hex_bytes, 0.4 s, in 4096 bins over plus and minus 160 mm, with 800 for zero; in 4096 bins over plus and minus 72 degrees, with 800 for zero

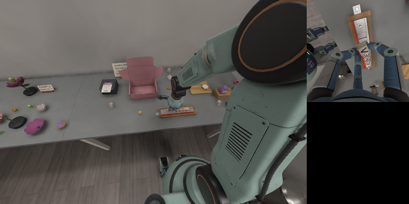R 125 595 328, 0 100 2, 61 -1 79, 19, tips 0 -8 146, 31 18 148, -7 4 146. Base. Head -6 57. Camera 700, 0 84 54, 100 0 0

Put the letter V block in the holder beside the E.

71C93C97D80A7FF95CF94800800800800800800800800800800800800800800
